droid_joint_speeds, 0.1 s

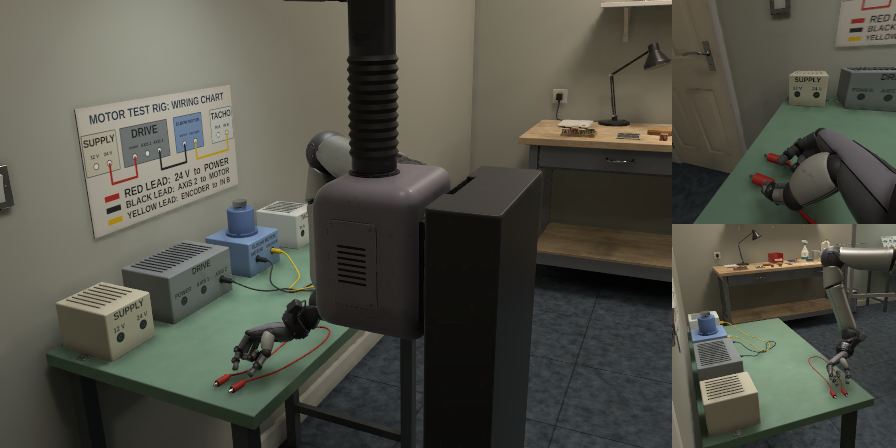R joints 102 37 4 121 -56 58 35, 380 -105 35, 10 76 -64, 99 -13 0, 14, tips 12 21 104, 13 59 105, 5 37 62, -9 34 55. Torso joints 845. Base. Camera -299 756 660, 45 -84 -30, -88 -47 -3

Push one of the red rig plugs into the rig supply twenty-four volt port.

[-0.28, -0.10, 0.17, -0.20, 0.07, 0.04, -0.02, 0.82, 0.000, 0.000, 0.000, 0.000, 0.000, 0.000, 0.000, 0.000, 0.000, 0.000, 0.000, 0.000, 0.000, 0.000, 0.000, 0.00]
